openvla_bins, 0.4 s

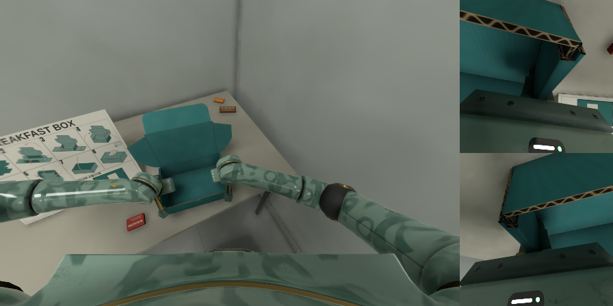R -24 90 654, -13 19 97, -96 22 -17, 9. L -261 144 619, -12 22 97, -96 22 -17, 9. Base. Head 0 54. Camera 611, 0 -58 -81

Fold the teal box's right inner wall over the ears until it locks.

128 130 131 128 128 128 0 128 128 128 128 128 128 15 128 128 128 128 128
